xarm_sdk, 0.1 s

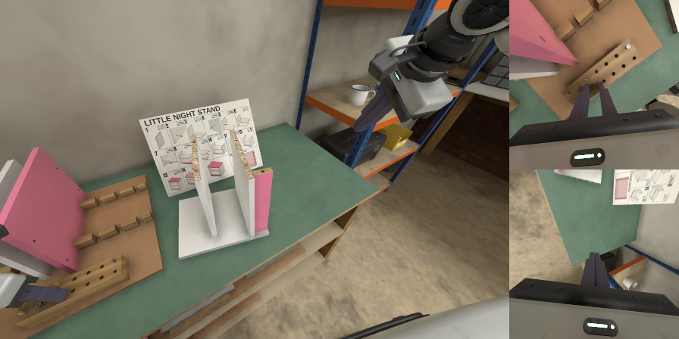R 460 -361 362, 46 -14 -87, 88 -3 47, 0. L 380 403 76, 17 -5 -98, -27 -96 0, 22. Base. Head -15 43. Camera 150 -21 585, 70 -19 -69, -26 -97 0
right.set_servo_cartesian([459.5, -361.0, 362.2, 151.6, 6.4, 84.4])
right.set_gripper_position(0)
left.set_servo_cartesian([379.8, 402.8, 76.4, 179.9, -10.0, -15.6])
left.set_gripper_position(147)
base.move(0.0, 0.0, 0.0)
head.move(-14.9, 43.4)

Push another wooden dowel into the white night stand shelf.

right.set_servo_cartesian([459.7, -361.1, 361.7, 151.6, 6.4, 84.4])
right.set_gripper_position(33)
left.set_servo_cartesian([379.9, 402.9, 76.2, 179.9, -10.0, -15.7])
left.set_gripper_position(1)
base.move(0.1, -0.1, 0.0)
